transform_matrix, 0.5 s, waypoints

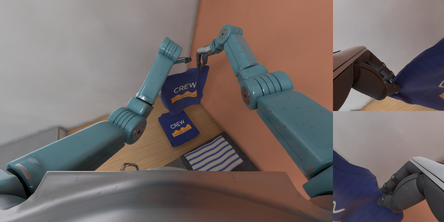R 674 -193 1406, 1 0 -100, 89 45 1, 2, tips 15 30 125, 21 46 124, 4 48 126. L 563 25 1405, 0 0 -100, -89 -45 0, 1, tips 16 -32 125, 21 -49 125, 4 -48 126. Base. Head 0 55. Camera 82 0 1792, 57 0 -82, 0 -100 0
right matrix: -0.449 0.893 0.006 0.674 0.893 0.449 0.002 -0.193 -0.001 0.006 -1.000 1.406; gripper: 0.002; thumb: 0.015 0.030 0.125; index: 0.021 0.046 0.124; middle: 0.004 0.048 0.126
left matrix: 0.453 -0.891 0.003 0.563 -0.891 -0.453 0.003 0.025 -0.002 -0.004 -1.000 1.405; gripper: 0.001; thumb: 0.016 -0.032 0.125; index: 0.021 -0.049 0.125; middle: 0.004 -0.048 0.126
base: 0.000 0.000 0.000
head: 0.001 0.958

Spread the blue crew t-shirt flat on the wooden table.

right matrix: -0.449 0.893 0.007 0.674 0.893 0.449 0.001 -0.193 -0.002 0.007 -1.000 1.410; gripper: 0.000; thumb: 0.020 0.071 0.106; index: 0.018 0.024 0.112; middle: 0.005 0.034 0.117
left matrix: 0.453 -0.892 0.004 0.563 -0.892 -0.453 0.004 0.026 -0.002 -0.005 -1.000 1.409; gripper: 0.000; thumb: 0.020 -0.072 0.105; index: 0.018 -0.024 0.111; middle: 0.006 -0.034 0.117
